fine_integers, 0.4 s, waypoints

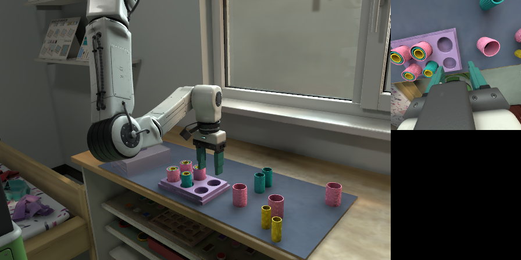R 541 -112 113, 0 0 -100, 0 -100 0, 58. Base. Camera -179 -735 549, 69 65 -31, 67 -74 -5
54091,-11222,11326,-31376,-5,20,5790,0,0,0

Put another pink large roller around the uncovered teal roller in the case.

56121,-20870,10356,-31418,-3,30,5791,0,-2,-1
